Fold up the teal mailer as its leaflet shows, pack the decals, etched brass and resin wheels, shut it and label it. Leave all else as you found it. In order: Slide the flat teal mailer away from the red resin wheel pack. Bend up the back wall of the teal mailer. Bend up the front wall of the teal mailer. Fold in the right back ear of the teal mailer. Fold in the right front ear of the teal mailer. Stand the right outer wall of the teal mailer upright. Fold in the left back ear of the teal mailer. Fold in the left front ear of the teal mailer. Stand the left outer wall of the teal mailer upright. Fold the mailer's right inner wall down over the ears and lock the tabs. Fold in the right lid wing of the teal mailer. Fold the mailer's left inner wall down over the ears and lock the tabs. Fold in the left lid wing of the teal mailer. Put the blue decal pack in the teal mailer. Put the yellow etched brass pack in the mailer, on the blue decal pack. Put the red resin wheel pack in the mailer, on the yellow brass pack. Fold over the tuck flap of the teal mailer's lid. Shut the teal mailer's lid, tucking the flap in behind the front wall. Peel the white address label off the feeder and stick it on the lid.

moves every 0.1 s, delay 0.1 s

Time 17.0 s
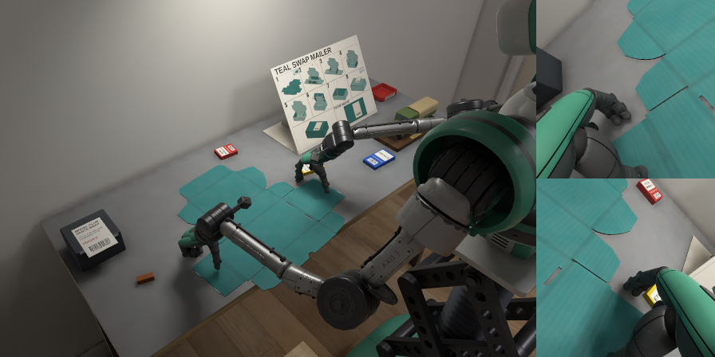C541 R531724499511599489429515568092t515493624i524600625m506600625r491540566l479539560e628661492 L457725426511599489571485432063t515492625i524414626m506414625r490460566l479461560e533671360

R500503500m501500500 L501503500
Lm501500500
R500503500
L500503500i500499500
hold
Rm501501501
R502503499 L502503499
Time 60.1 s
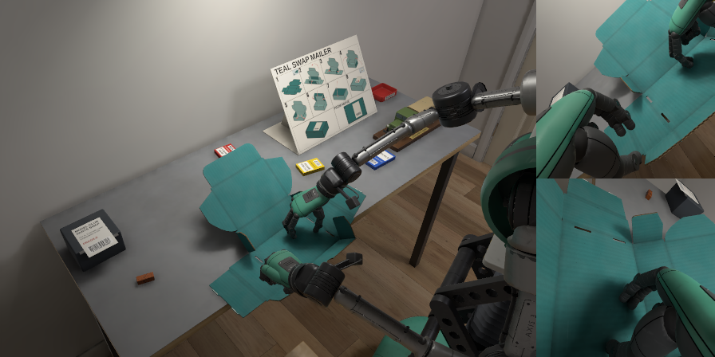C541 R522725452500600500403500477048t515514624i523578625m506576625r490541560l478540554e616649492 L505712395488598518555522419027t515474624i524432626m506433625r490460566l479461559e594677325

L500532505
L498524512
L494514514
L491503515
L489495516
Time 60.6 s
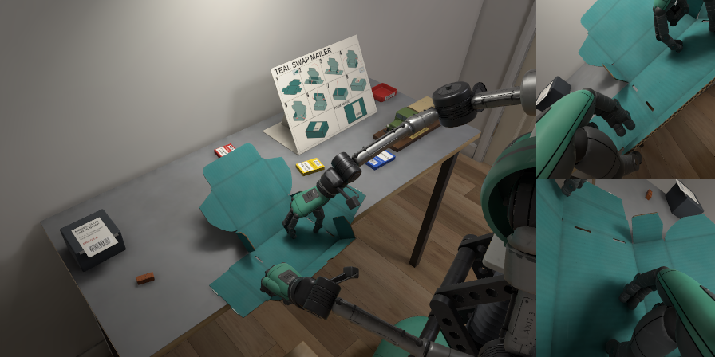C541 R522725451500600500403500477048t515514624i523578625m506576625r490541560l478540554e616649492 L504721399488598518554521419028t515475624i524432626m506433625r490460566l479461559e593679329

L488488518
L489486521t500499500
L493487523t500498500
L498490525t501497500
L504493524
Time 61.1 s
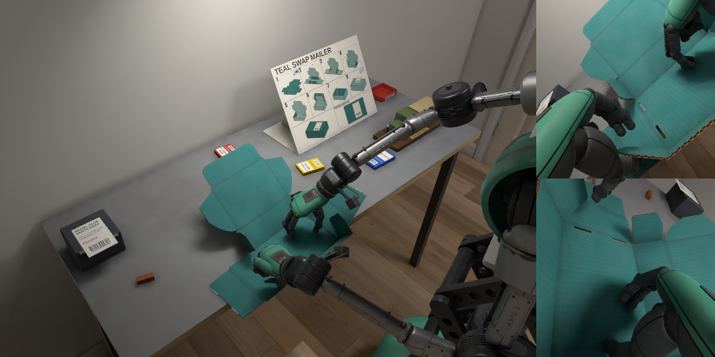C541 R522725451500600500403500477048t515514624i523578625m506576625r490541560l478540554e616649492 L501715410488598517554521419029t514476625i524432626m506433625r490460566l479461559e587681335

L511496522
L517500518t502497500
L521504514500500499500
L524508509
L525511505e525502501
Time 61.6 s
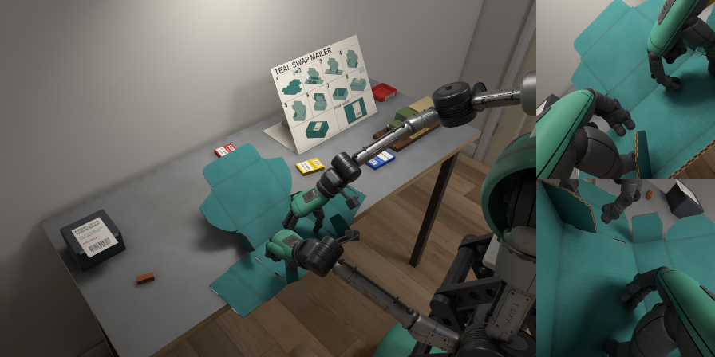C541 R522725451500600500403500477048t515514624i523578625m506576625r490541560l478540554e616649492 L512716418488598517555521419025t514472624i524432626m506433625r490460566l479461559e592683338

L519510502e521501500
L509506501t502500500
L497495502t502506500i500496500m500495500
L487480504501501500500t502514500i500490500m500490500
L480468505502502501500t501522499i500485500m500485500
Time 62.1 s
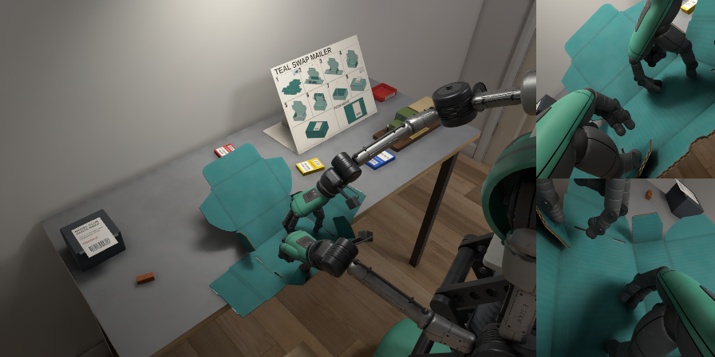C541 R522725451500600500403500477048t515514624i523578625m506576625r490541560l478540554e616649492 L514714419488598518554522419033t516476624i524428626m506428625r490460566l479461559e595683338

L479466503502502501500t500524499i500486500m500486500
L480472497503503502500t499512500
L481480487505504503500t499502501
L481490475507505504500e497494482
L483500464509507505500t499497500e505492477
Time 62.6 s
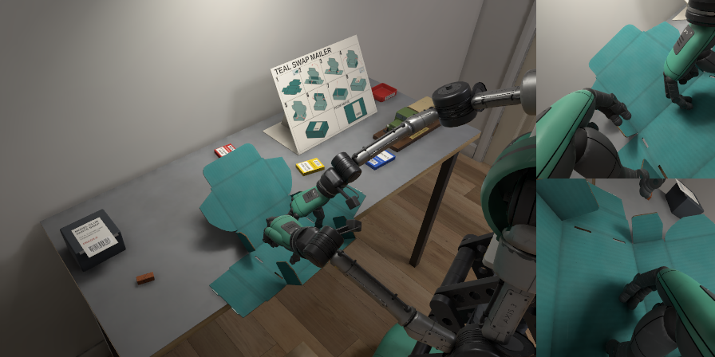C541 R522725451500600500403500477048t515514624i523578625m506576625r490541560l478540554e616649492 L504701415485595526548530418065t516494625i524415626m506415625r490460566l479461559e587681335

L483507456511507505500e509491476
L483509452512507506500e509492481
L486507462509506505500
L493504481505503503500
L497502496
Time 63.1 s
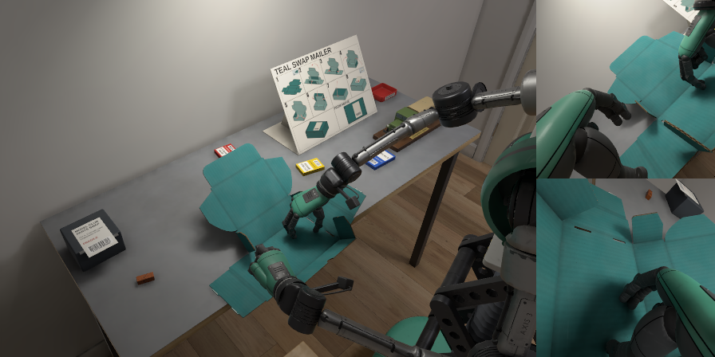C541 R522725451500600500403500477048t514514624i523578625m506576625r490541560l478540554e616649492 L497703396480588543536548420064t515493624i524415626m506414625r490460566l479461559e590678327

hold
hold
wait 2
L499502502
hold
hold
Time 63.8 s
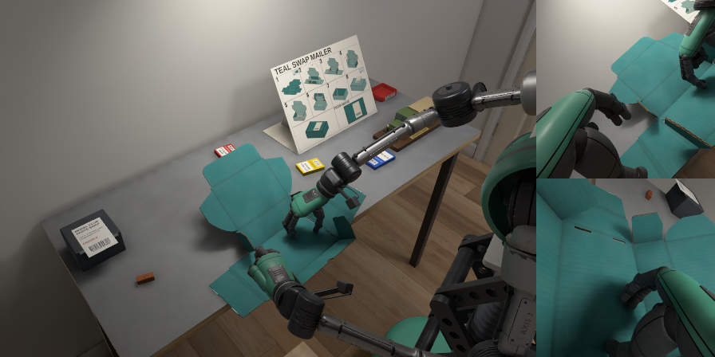C541 R522725451500600500403500477048t515514624i523578625m506576625r490541560l478540554e616649492 L498703397480588543536548420064t515493624i524415626m506414625r490460566l479461559e590678327

hold
L498522501504501502500
L497543502509502504500
L497552504509502503500
L496545506506500503500
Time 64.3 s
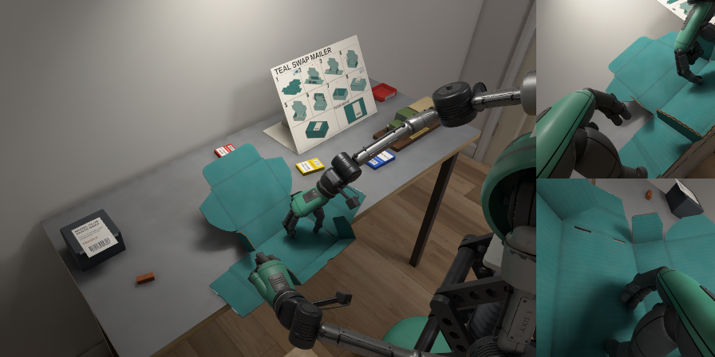C541 R522725451500600500403500477048t515514624i523578625m506576625r490541560l478540554e616649492 L497714397478584551533555423064t515493624i524414626m506414625r490460566l479461559e592681334

L494535509503499502500
L492525512501498501500
L489514514
L488506515
L489497513500501499500
